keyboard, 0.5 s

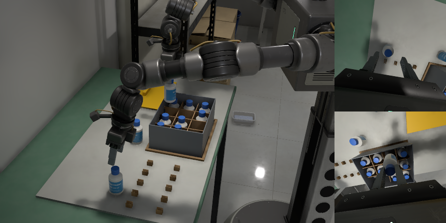R 26 751 1470, 1 100 0, 26 0 96, 26. L -145 826 1085, -20 98 6, 27 0 96, 60. Base. Camera 1824, 1 52 85, 100 -2 0

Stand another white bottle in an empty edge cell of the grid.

R> d1 f4 s2 x9 L> a2 f7 s3
